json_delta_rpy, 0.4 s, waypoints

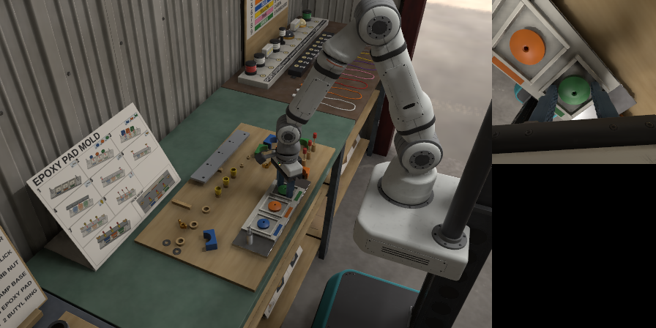R 405 114 48, 0 0 -100, 76 -65 0, 47. Base. Camera 96 1122 986, 31 -71 -63, -92 -40 0

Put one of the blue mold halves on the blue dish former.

{"arm": {"position": {"x": 6.5, "y": -10.8, "z": 37.2}, "rotation": {"roll": 0.1, "pitch": 0.1, "yaw": 0.0}}, "base": {"forward": -0.5, "left": 0.0, "turn_left": 0.0}}
